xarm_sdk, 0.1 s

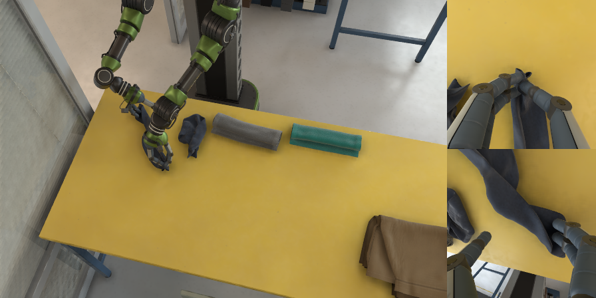R 459 -140 838, 2 36 -93, -5 -93 -36, 95, tips 0 -57 146, 12 55 146, -12 56 147. L 669 -5 846, 37 24 -90, 53 -85 0, 0, tips 0 6 145, 12 -7 147, -12 -6 147. Base. Camera 1323 444 2328, -45 -14 -88, -24 97 -3
right.set_servo_cartesian([459.1, -140.3, 837.9, -159.0, -0.1, -3.1])
right.set_gripper_position(639)
right.move_thumb(0.0, -56.6, 145.6)
right.move_index(11.5, 55.0, 146.1)
right.move_middle(-11.5, 55.6, 146.6)
left.set_servo_cartesian([668.6, -4.5, 845.5, -179.8, -26.1, 32.0])
left.set_gripper_position(0)
left.move_thumb(0.0, 5.7, 145.2)
left.move_index(11.5, -6.6, 147.0)
left.move_middle(-11.5, -5.6, 146.6)
base.move(0.0, 0.0, 0.0)

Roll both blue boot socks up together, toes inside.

right.set_servo_cartesian([457.2, -137.7, 837.2, -159.0, 0.0, -9.6])
right.set_gripper_position(645)
right.move_thumb(0.0, -56.3, 145.5)
right.move_index(11.5, 55.3, 146.0)
right.move_middle(-11.5, 55.6, 146.7)
left.set_servo_cartesian([668.3, -2.6, 843.5, -180.1, -25.7, 32.7])
left.move_thumb(0.0, -10.7, 136.6)
left.move_index(11.5, 6.9, 140.6)
left.move_middle(-11.5, 7.0, 140.7)
base.move(-0.1, 0.0, 0.0)
